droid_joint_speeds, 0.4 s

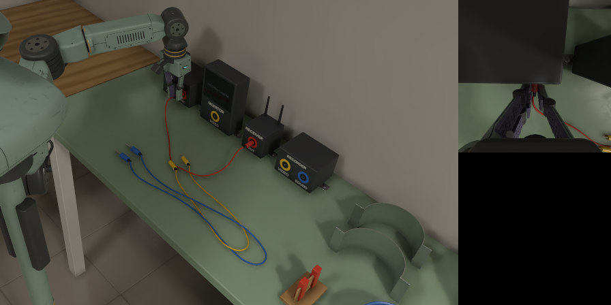R joints -40 99 82 82 85 94 153, 825 -27 53, 9 -3 -100, -29 -96 0, 11. Torso joints 580. Base. Camera -264 -653 915, 71 27 -65, 45 -89 12

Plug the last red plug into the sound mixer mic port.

[0.01, 0.02, 0.00, 0.00, -0.01, 0.03, -0.01, 0.75, 0.000, -0.001, 0.000, 0.001]
